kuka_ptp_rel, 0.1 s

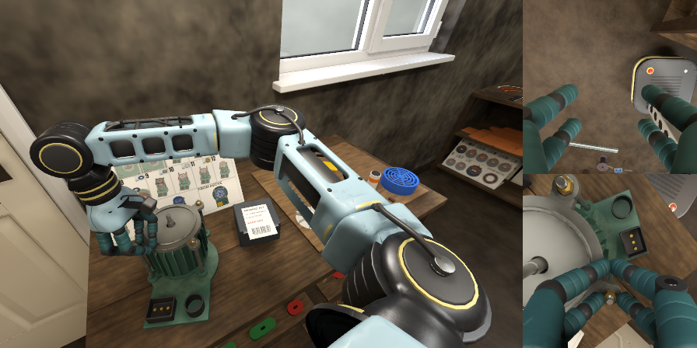R joints 98 30 -91 90 102 -101 -57, 466 -117 188, -15 -8 -99, -46 89 0, 0, tips 19 -6 131, 19 7 131, -19 14 131, -19 -13 131. L joints 129 102 -101 128 -79 115 -60, 303 401 241, 0 0 -100, 0 -100 0, 56, tips 19 36 131, 19 -36 131, -19 -37 131, -19 36 131. Torso joints 621. Base. Head -49 37. Camera 110 -64 575, 52 -60 -61, -76 -65 0

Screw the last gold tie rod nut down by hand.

R: PTP_REL {A1 0.27, A2 0.90, A3 -0.37, A4 0.61, A5 1.09, A6 2.28, A7 11.91}
L: GRIP(56.2)
